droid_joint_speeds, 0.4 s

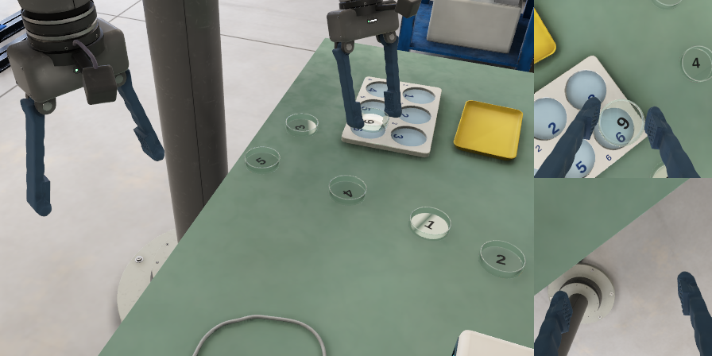R joints 74 56 -69 102 125 -123 75, 522 -320 143, 0 0 -100, 20 -98 0, 124. L joints 72 40 -91 126 81 -103 116, 474 116 54, 40 -3 -92, -7 -100 0, 54. Camera 1035 -404 535, -67 39 -64, 50 86 0

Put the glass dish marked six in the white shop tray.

[0.00, 0.00, 0.00, 0.00, 0.00, 0.00, 0.00, 0.00, -0.02, 0.03, -0.01, 0.04, -0.03, 0.00, 0.02, 0.59]
